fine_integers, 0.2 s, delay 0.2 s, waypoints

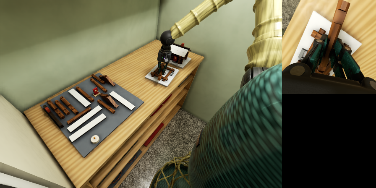R 518 -473 91, 0 1 -100, 98 22 1, 19. Base. Camera 285 261 639, 33 -61 -73, -87 -50 3
51754,-47268,9078,-19577,-24538,-151,1913,0,0,0

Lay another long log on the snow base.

49013,-53304,8508,-22273,-22232,-43,1133,2,3,-5
